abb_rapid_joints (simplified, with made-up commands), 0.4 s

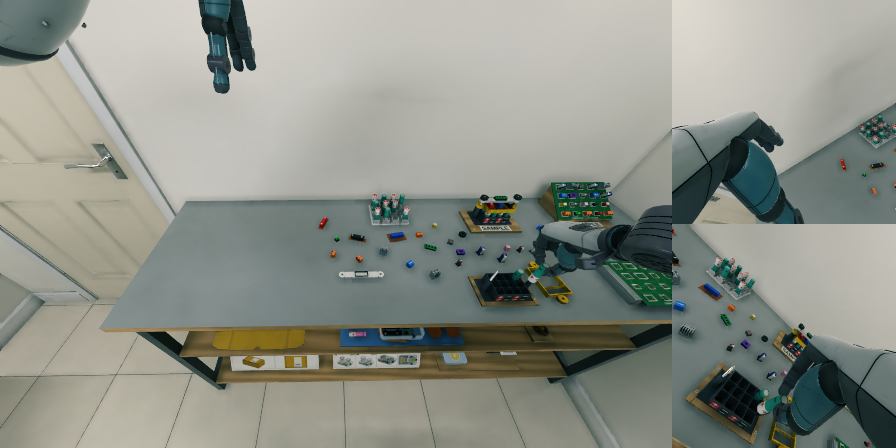R joints 56 98 -55 126 47 -47 46, 537 -533 156, 1 -21 -98, 100 1 0, 3, tips 22 41 153, 25 74 154, 9 56 79. L joints 111 42 -50 113 69 -111 57, 655 160 553, 0 0 -100, -100 0 0, 119, tips 21 14 152, 30 -130 154, 6 -130 154. Torso joints 496. Base. Camera 186 -1 647, 72 -1 -70, -2 -100 0
T_ROB_R: MoveAbsJ [56.4,98.5,-55.3,125.7,46.9,-47.3,46.1], v10, fine, tool0;
T_ROB_R: g_MoveTo 3.2;
T_ROB_R: Set_thumb [21.7,41.2,152.5];
T_ROB_R: Set_index [24.7,73.9,154.3];
T_ROB_R: Set_middle [8.5,55.7,78.7];
T_ROB_L: MoveAbsJ [110.6,42.2,-50.1,113.1,69.1,-111.2,57.3], v10, fine, tool0;
T_ROB_L: g_MoveTo 119.0;
T_ROB_L: Set_thumb [21.5,13.6,151.9];
T_ROB_L: Set_index [29.9,-129.6,153.6];
T_ROB_L: Set_middle [5.8,-130.1,154.5];
Set_torso [496.1];
Set_base [0.0,0.0,0.0];

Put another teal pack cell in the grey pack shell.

T_ROB_R: MoveAbsJ [57.2,98.5,-57.1,125.8,45.8,-47.6,47.1], v30, fine, tool0;
T_ROB_R: g_MoveTo 0.0;
T_ROB_R: Set_thumb [23.5,55.1,147.8];
T_ROB_R: Set_index [26.6,60.0,149.6];
T_ROB_R: Set_middle [8.5,55.7,78.6];
T_ROB_L: MoveAbsJ [110.5,42.3,-50.1,113.2,69.0,-111.2,57.3], v10, fine, tool0;
